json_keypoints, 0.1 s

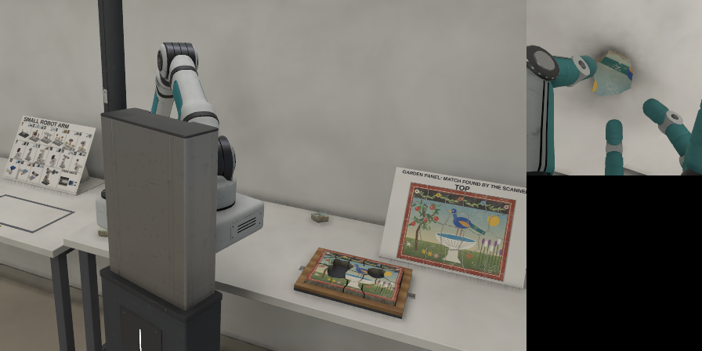R 362 519 67, 0 0 -100, 15 99 0, 60, tips 0 -38 147, 113 -37 129, 22 30 147, -23 31 146, -113 -37 129. Base. Camera -769 -754 746, 77 54 -33, 59 -80 5
{"arm": {"points": [362.6, 519.1, 187.1, 356.2, 479.7, 67.1, 368.0, 558.7, 67.2], "thumb": [0.0, -38.0, 146.7], "index": [112.6, -36.7, 129.3], "middle": [22.0, 30.3, 146.5], "ring": [-22.6, 31.0, 146.3], "little": [-113.0, -37.0, 129.0]}, "base": [0.0, 0.0, 0.000]}

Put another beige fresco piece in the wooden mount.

{"arm": {"points": [363.0, 518.7, 166.0, 356.6, 479.2, 45.9, 368.4, 558.5, 46.0], "thumb": [0.0, -37.6, 146.8], "index": [113.5, -36.8, 128.2], "middle": [22.1, 30.6, 146.6], "ring": [-22.0, 30.8, 146.5], "little": [-113.0, -37.1, 129.1]}, "base": [0.0, -0.1, 0.000]}
